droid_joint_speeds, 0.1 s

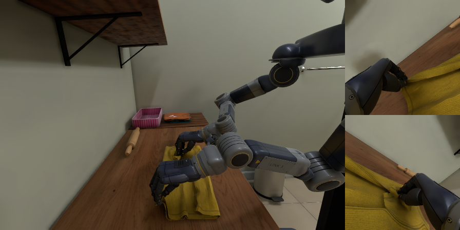R joints 35 59 -107 101 -6 -86 97, 541 -123 33, 40 -12 -91, 87 -25 42, 0, tips 14 46 123, 22 52 126, 1 51 126, -12 46 122, -27 49 109. L joints -59 28 66 99 -11 -49 -17, 593 149 63, 43 1 -90, -90 -1 -43, 0, tips 15 -39 125, 21 -52 126, 6 -51 126, -12 -47 122, -28 -49 109. Torso joints 515. Base. Camera 521 521 394, 7 -96 -27, -100 -6 -5

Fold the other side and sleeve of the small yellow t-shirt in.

[0.00, 0.00, 0.00, 0.00, 0.00, 0.00, 0.00, 1.00, 0.000, 0.000, 0.000, 0.000, 0.000, 0.000, 0.000, 0.000, 0.000, 0.000, 0.000, 0.000, 0.000, 0.000, 0.000, -0.15, -0.21, 0.08, 0.11, 0.18, 0.16, 0.10, 1.00, 0.000, 0.000, 0.000, 0.000, 0.000, 0.000, 0.000, 0.000, 0.000, 0.000, 0.000, 0.000, 0.000, 0.000, 0.000, 0.000, 0.000, 0.000, 0.00]
